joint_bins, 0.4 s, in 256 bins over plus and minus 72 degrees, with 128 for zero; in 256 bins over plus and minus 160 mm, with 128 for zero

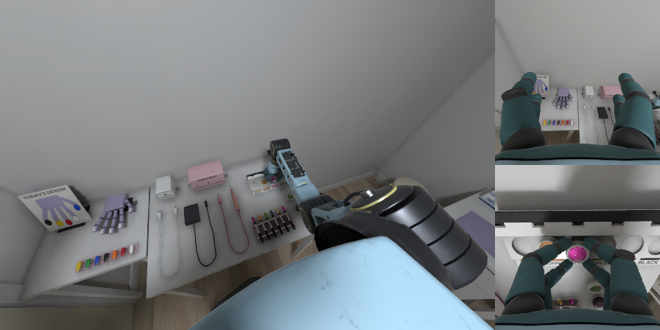R joints 17 16 14 71 11 -90 85, 466 -421 842, 2 -1 -100, -23 -97 1, 15, tips 19 -15 130, 19 16 131, -19 16 131, -19 -15 131. L joints 8 40 40 143 71 -88 104, 437 317 1331, 88 -31 -37, -27 -95 14, 112, tips 19 66 131, 19 -66 131, -19 -66 131, -19 66 131. Torso joints 839. Base. Head -33 50. Camera 119 -41 1535, 54 -35 -77, -54 -84 0

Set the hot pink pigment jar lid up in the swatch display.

129 128 128 123 127 131 128 26 128 128 128 128 128 128 128 128 128 128 128 128 128 128 128 128 128 128 128 255 128 128 128 128 128 128 128 128 128 128 128 128 128 128 128 128 128 128
